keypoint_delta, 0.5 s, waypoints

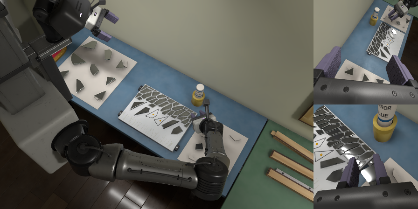R 172 1238 609, -26 63 73, 94 0 34, 32. L -202 982 897, 80 57 -18, -23 0 -97, 94. Base. Camera 1323, -1 88 48, 100 1 0

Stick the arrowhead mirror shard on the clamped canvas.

R467502539428497406382497449 L499500499503500501500500502 B499500500
